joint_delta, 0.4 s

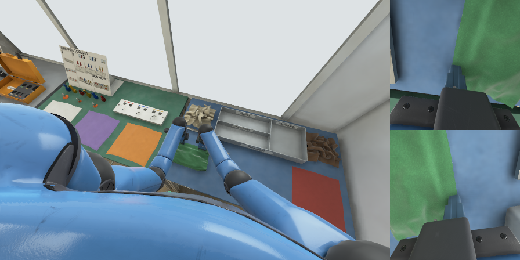R joints -36 27 50 0 -77 -52, 479 81 13, -1 0 -100, 100 -3 -1, 0. L joints 1 8 77 0 -86 -93, 483 226 13, 0 0 -100, -100 2 0, 0. Torso joints 806. Base. Camera 94 19 896, 49 15 -86, 29 -96 0

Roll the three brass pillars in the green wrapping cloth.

R504512477500510496500 L499511485500505501501 B500500500
